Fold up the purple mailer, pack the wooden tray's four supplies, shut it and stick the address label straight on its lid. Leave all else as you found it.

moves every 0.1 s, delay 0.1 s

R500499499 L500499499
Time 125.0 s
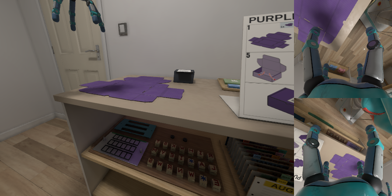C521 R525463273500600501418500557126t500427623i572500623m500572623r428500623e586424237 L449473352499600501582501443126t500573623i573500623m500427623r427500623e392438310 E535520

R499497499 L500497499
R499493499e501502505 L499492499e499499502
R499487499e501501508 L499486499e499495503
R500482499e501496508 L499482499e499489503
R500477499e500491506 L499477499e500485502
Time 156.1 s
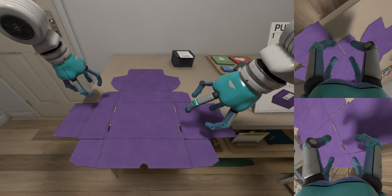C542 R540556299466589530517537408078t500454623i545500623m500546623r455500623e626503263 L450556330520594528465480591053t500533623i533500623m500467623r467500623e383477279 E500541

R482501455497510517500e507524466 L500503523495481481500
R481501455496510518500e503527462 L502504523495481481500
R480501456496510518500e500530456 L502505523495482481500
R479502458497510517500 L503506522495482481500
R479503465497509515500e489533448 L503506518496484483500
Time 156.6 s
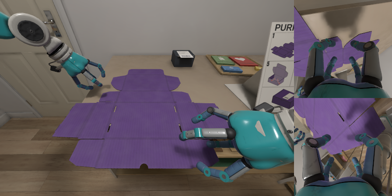C542 R529557275445577532488531406079t500454623i546500623m500546623r454500623e629517244 L451559343542586529433508574053t500533623i533500623m500467623r467500623e383485278 E500541

R479503473497507512500e479537438 L504505514496486486500
R479503478498506511500e464540419 L503504513497488488500
R473507479498508513500e443539402 L505506515496486486500
R466511481497510515500e428527402 L506509517495483483500
R459513487497510516500e427513422 L508511518495482481500
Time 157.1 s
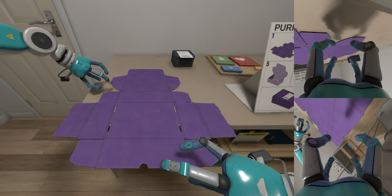C542 R515559262432563537468520408079t500454623i546500623m500546623r454500623e613537205 L454562352556575536422534552053t500533623i533500623m500467623r467500623e386494277 E500541

R456514493497510517500e432503444 L509511518495482481500
R456515497496511517500e437498460 L507508512497487488500
R457515499496511517500e441495471 L503502505499495495500
R470514507498507511500e458498489
R488513516e477504506 L500499499500500500500
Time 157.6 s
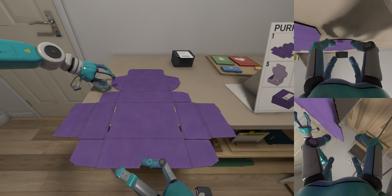C542 R492568261423543548447501415079t500454623i546500623m500546623r454500623e574540176 L457566359563564544423554532053t500533623i533500623m500467623r467500623e392505276 E500541

R499508523500500501500e490509517 L501499500
R501503526e494511522
R501499527e496510524
R500498526e496509524
R501499518
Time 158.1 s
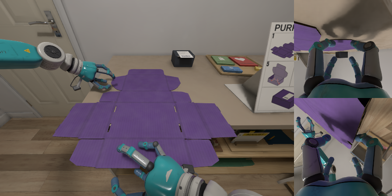C542 R491570273423542548447500415079t500454623i546500623m500546623r454500623e570544184 L457566359563564544422554532053t500533623i533500623m500467623r467500623e392505276 E500541

hold
R500499500
hold
R500498500
R500494500 L500501500
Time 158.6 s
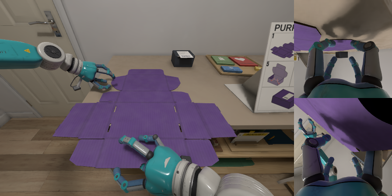C542 R491570277423542548447500415079t500454623i546500623m500546623r454500623e570545188 L457566359563564544422554532053t500533623i533500623m500467623r467500623e392505276 E500541

R500488500 L501505500
R500484500 L501507500
R500481501 L501507500
R500477501 L501504500
R500473500
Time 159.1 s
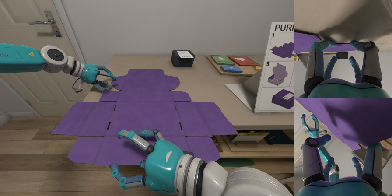C542 R491563277423542548447500415079t500454623i546500623m500546623r454500623e567545187 L458569359563564544422554532052t500533623i532500623m500467623r467500623e393507276 E500541

R500471500 Li501500500
R500470501
R500471501 Li502500500
R500471500e490500503
R500472500e490500504
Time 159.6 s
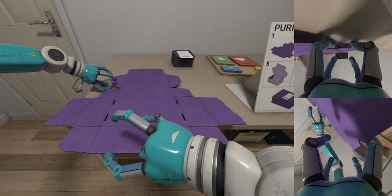C542 R491548277423542548447500415079t500454623i547500623m500546623r454500623e561544187 L458569359563564544422554532052t500532623i532500623m500467623r467500623e394507276 E500541

R499479500e492500504
R499489500e497500502
Lt500502500
R500499500 Li503500500
Li503500501
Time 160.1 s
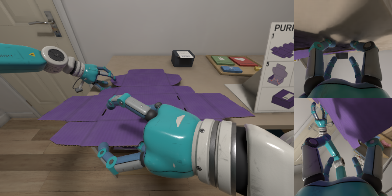C542 R491541277423542548447500415079t500454623i547500623m500546623r454500623e558544188 L458569360563564544422554532052t500533623i532500623m500467623r467500623e394507276 E500541

Ri498500501
Lt500502501
hold
Ri498500500
Li504500501
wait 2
L508501504
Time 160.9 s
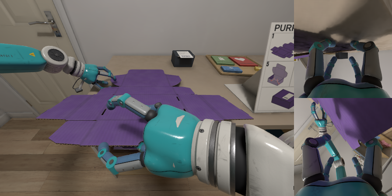C542 R491542277423542548447500415079t500454623i546500624m500546623r454500623e558544188 L458569360563564544422554532052t500533623i532500623m500467623r467500623e394507276 E500541

Ri498500499 L514501509
L512501507
Ri499500499
hold
Lt500502500
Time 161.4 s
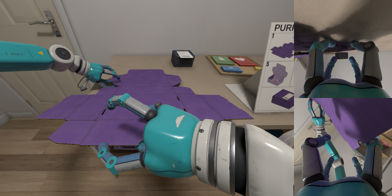C542 R491542277423542548447500415079t500454623i546500623m500546623r454500623e558544188 L462569362563564544422554532053t500533623i533500623m500467623r467500623e398507278 E500541

L502501500
L508501505
Ri499500500 L514501509i504500500
L512501507
hold
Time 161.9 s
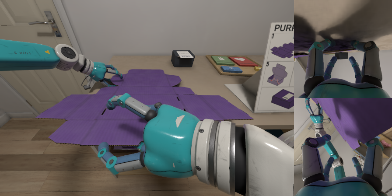C542 R491542277423542548447500415079t500454623i546500623m500546623r454500623e558544188 L465569365563564544422554532053t500534623i533500623m500467623r467500623e402507280 E500541

hold
Ri500500501 Lt500501501i503500501
R500502500
R500516499 Lt500500501
R501531497 Li502500501
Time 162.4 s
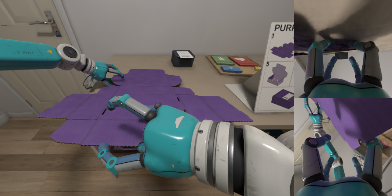C542 R491543277423542548447500415079t500454623i547500623m500546623r454500623e559544188 L466569365563564544422554532053t500534624i534500623m500467623r467500623e403507281 E500541

R501538497500501500500
R501539497i498500500 Lt500501500
R500533497
R500526498 Lt500501499
R500524498
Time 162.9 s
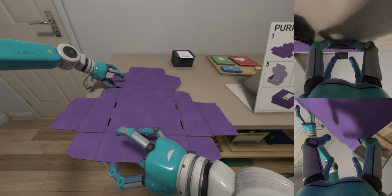C542 R491563276423542549446500416079t500454623i546500624m500546623r454500623e567544186 L466569365563564544422554532053t500533623i534500623m500467623r467500623e403507281 E500541

R501522498i500500499
R501514498 Li502500501
Ri501500500
Ri501500500 Lt500499500
Li502500500
R500499498
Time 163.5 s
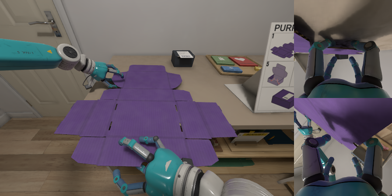C542 R491570276423542549446500416079t500454623i546500623m500546623r454500623e569544186 L466569365563564544422554532053t500534623i533500623m500467623r467500623e403507281 E500541

R499499488
R499498477e504492481
R499498472500501500500e505490476
R501497473501501499500t500504500i496500500m500496500r504500500e504488475
R510488481505500497500t500512500i488500500m500488500r512500500e501486473 Li503500501
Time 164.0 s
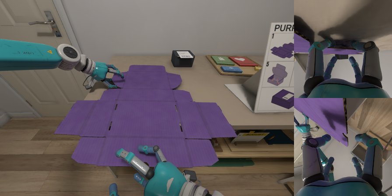C542 R491570268424542549446500416079t500454623i546500623m500546623r454500623e570542180 L466569365563564544422554532052t500533623i533500623m500467623r467500623e403508281 E500541

R519479493511500494500t500512500i488500500m500488500r512500500e498486476
R518480511513499492500t500512500i488500500m500488500r512500500e494495491
R510486527514499492500t500512500i488500500m500488500r512500500e492506511 Lt500501501
R501492537514499493500t500512500i488500500m500488500r512500500e485511521
R497497539514500493500t500512500i488500500m500488500r512500500e484512526
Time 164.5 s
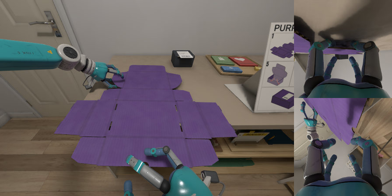C542 R498562271428540557448524418045t500472623i530500623m500530623r470500623e566539175 L466569365563564544422555532052t500533623i532500623m500467623r467500623e403508281 E500541

R494500538513500492500t500512500i488500500m500488500r512500500e486512528 Lt500501500i504500501
R494501538513499492500t500512500i487500500m500487500r512500500e485510528
R494502537513499493500t500507500i488500500m500488500r512500500e488509529
R495502535512500494500t500506500i494500500m500494500r506500500e495510530
R497504530507500496500t500502499i498500499m500498499r502500499 Lt500501500
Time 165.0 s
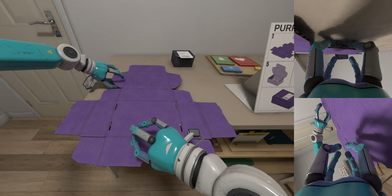C542 R495562291432534566454550427012t500488623i513500624m500513624r487500624e560545191 L466569365563564544422554532052t500533623i533500623m500467623r467500623e403508281 E500541

R499505526t500509496i489500494m500489494r511500494
R500506524t500501499i498500499m500498499r502500499
R501506523t500507497i489500495m500489495r511500495
R501506521t500507496i489500494m500489494r511500494 Li504500501
R501507518t500501500i498500499m500498499r502500499
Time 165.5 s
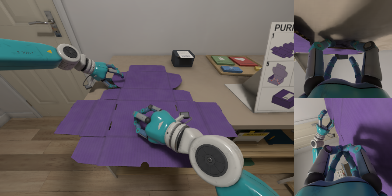C542 R494565305433532567455554429001t500493622i507500621m500507621r493500621e561548204 L466569365563564544422554532052t500533623i533500623m500467623r467500623e403507281 E500541

R500507511
R500508503
R500508499i498500499m500498499r502500499 Li505500501
R500508499r503500499 Lt500502501
R500507499i498500499
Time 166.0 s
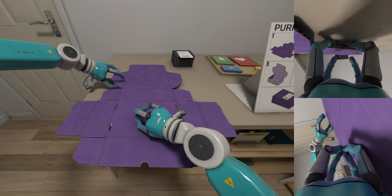C542 R495569309433532567455554429002t500492622i507500621m500508621r492500622e562549208 L466569365563564544422554532052t500533623i533500623m500467623r467500623e403508281 E500541

Rt500499501i503500502m500501502r499500502 Lt500501500
hold
Ri505500502r499500501 Lt500501500
L501500500501500500500
Ri505500502 L503495500507502500500
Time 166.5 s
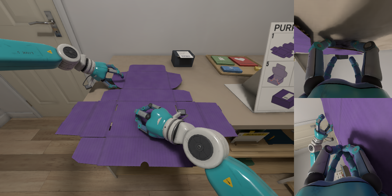C542 R495569309434533567455555429006t500491623i507500623m500510624r491500623e561549208 L466569365563564544422554532053t500533623i533500623m500467623r467500623e403508281 E500541

Ri506500502 L505489500514504500500
L506483496517505498500t500499500
R499505498 L504480492517506495500i501500500
Ri506500502 L503481490516507494500i499500500
Ri507500502 L503483489516508494500i498500500
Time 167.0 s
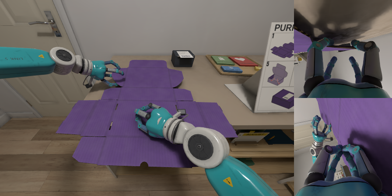C542 R495569309434533567455555429006t500491623i507500623m500510624r491500623e561548208 L467562363569549554428547551054t500535623i537500624m500467623r467500623e398511275 E500541

L503485488516509495500t500497500i497500500
Ri508500501 L503487488515510496500i497500499
L503489488515510497500t500497499i497500499
L503489488515511497500
Ri509500502 L503490487515511497500i498500499
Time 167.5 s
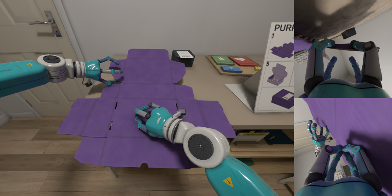C542 R495569309434533567455555429006t500491623i507500622m500510624r491500623e561548207 L468554357581527552441533574053t500533623i534500623m500467623r467500623e398523265 E500541

Ri510500503 L503491486515511497500
Ri511500503 L504493485515511498500
L506495485514512499500
Ri512500503 L507496484514512500500i501500500
L508496484514512500500t500498500
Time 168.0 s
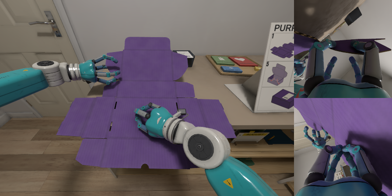C542 R495568309434534568455555429006t500491623i507500622m500510624r491500623e560548207 L469549350591511540459508591053t500533623i531500623m500467623r467500623e402529260 E500541

Ri513500504 L509498483514512500500
R500508499500499502500 L510498483514513500500i503500501
Ri513500504 L511500482513513501500
Ri512500503 L511500483513512501500
L510501483514512501500
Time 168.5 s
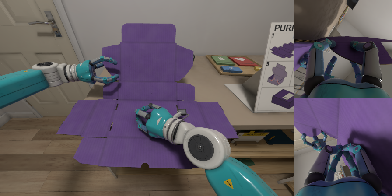C542 R495569309435534568455555429005t500491623i510500624m500509624r491500623e560548207 L471547343597505525476483596051t500532623i532500623m500467623r467500623e403529261 E500541

L511501483515512500500t500501500i502500500
Ri509500502 L511501482515512499500
Ri508500502 L510502482515511499500t500501500
Ri507500502 L509503482515510499500t500501500
Ri506500502 L510503481516509499500i498500499
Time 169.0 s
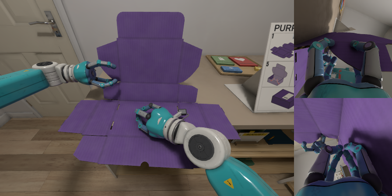C542 R495569309435534568456555429005t500491623i512500624m500509624r491500623e561548207 L472546336599503511492454589053t500533623i536500624m500467623r467500623e404530261 E500541

L507503481516508498500i497500499
Ri505500501 L504504481516507499500
Ri504500501 L502503482517506500500t500499500i497500500
L502503482517506500500i497500500
Ri504500501 L501504482517505500500i496500500
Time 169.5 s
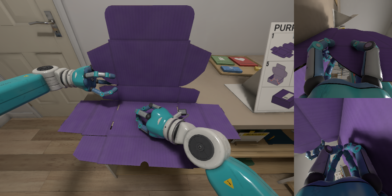C542 R495569309434534568456555429005t500491623i511500624m500509624r491500623e561548207 L474547326600501500501429570053t500534623i535500623m500467623r467500623e404532258 E500541

Ri504500501 L501504482518505501500
L500505482518504502500
Ri504500501 L500506483517504502500i496500500
L499507483517503502500i495500500
Ri504500501 L499508484518503502500
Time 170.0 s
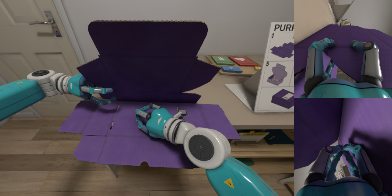C542 R495569309434534568456555429005t500491623i510500623m500509624r491500623e561548207 L474550316600505494507408539053t500533623i535500623m500467623r467500623e402535251 E500541

L499509484518504503500
Ri504500501 L499509485517504504500i495500499
L499510486517503505500i495500499
Ri504500501 L498510487517503505500i494500499
L498511488516502505500e499504487
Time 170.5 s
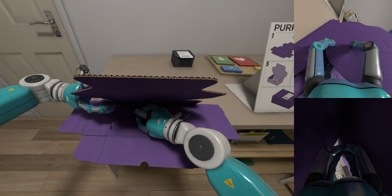C542 R495569309434534567456555429005t500491623i509500623m500509624r491500623e561548207 L473555309599515492515402510053t500533623i534500624m500467623r467500623e400537246 E500541

L499511490515502504500e499504487
L499510491513501504500i495500498e498503489
L499509492512501504500e497503490
Rt500499500i505500501 L499510492511501504500
L499512491509501504500i492500498
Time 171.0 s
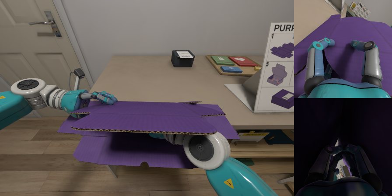C542 R495569309434534567456555429003t500493623i508500623m500509624r490500623e561548207 L473560305597524496522404483053t500534623i536500623m500467623r467500623e398538240 E500541

R497505500 L499510492505501503500i491500498
Rt500496501i508500502 L499508495499501502500i493500499m500502500r503500500
Rt500495501 L500503500491501500500t500492498i488500497m500510498r511500497
Ri509500502 L501498505485500498500t500485496i480500494m500518494r519500493
Rt500495501 L501494509482499496500t500483494i476500492m500521492r521500491
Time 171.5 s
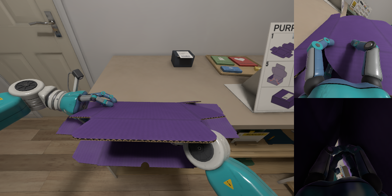C542 R495569309434534567456556429004t500492623i508500623m500509624r490500623e561548207 L473560305597524496523404482049t500534623i536500623m500472622r473500622e398539239 E500541

Ri509500502 L501491510481498495500t500490497i484500496m500509497r509500497
Rt500496501 L500489511481498495500t500496500i489500498m500502501r502500501
L500488512481498495500i496500500m500496503r496500504
Rt500501500i509500503 L501487514481498495500t500511504i513500504m500481506r481500506
Rt500503500 L501488514482498496500i516500503
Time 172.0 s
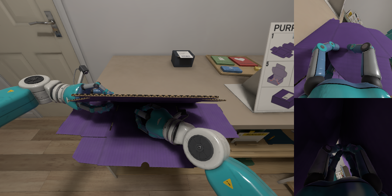C542 R495569309434534568455555429008t500488624i509500622m500509624r490500623e560548207 L473554311599511492513402518030t500524621i523500621m500481620r481500621e401537246 E500541

Ri509500503 L501489515482497497500i516500503m500486503
L501491515482497497500i510500501
Rt500501499 L501492516483497497500i503500501
L501493516484497498500t500501500i497500500
L501495510490498499500i495500500
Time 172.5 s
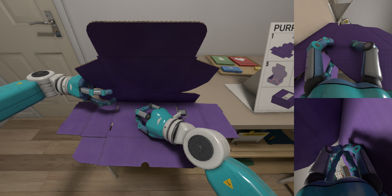C542 R495569309434534568455555429005t500491623i510500623m500509624r490500623e560548207 L474549318600504494506411546053t500533624i539500624m500467623r467500623e402535251 E500541

L500498504t500500499i495500499
hold
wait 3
L500500501i498500500
L499501502
Li498500500
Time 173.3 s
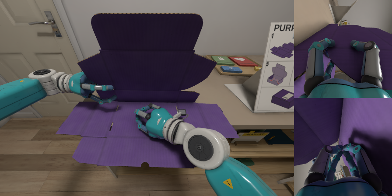C542 R495569309434534568455555429005t500491623i510500623m500509624r490500623e560548207 L474549320600503495505414551053t500533623i534500623m500467624r467500623e403534254 E500541

Li498500499
hold
hold
L500497508492499499500
L500495515485497498500
L501495518482496499500
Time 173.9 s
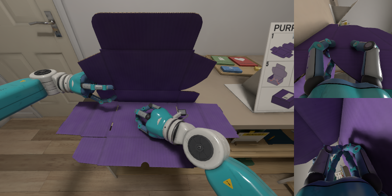C542 R495569309434534568455555429005t500491623i510500623m500509624r490500623e560548207 L474549321600502495505416554053t500533623i533500623m500467624r467500623e404534255 E500541

L500497517482496500500
L499498517482496500500
L499498517483495500500
Ri507500502 L499499516483495500500
L499499515483495500500i500500501
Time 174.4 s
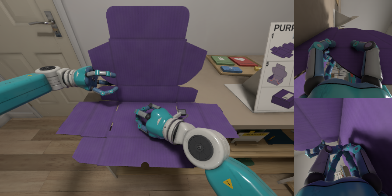C542 R495569309434534568455555429005t500491623i510500623m500509624r490500623e560548207 L474547330600500502499438579053t500533623i532500623m500467624r467500623e405531260 E500541

L498500515483494500500
L496500514484493500500
L486500510488494500500
L475500504494497500500
L466500500497499500500
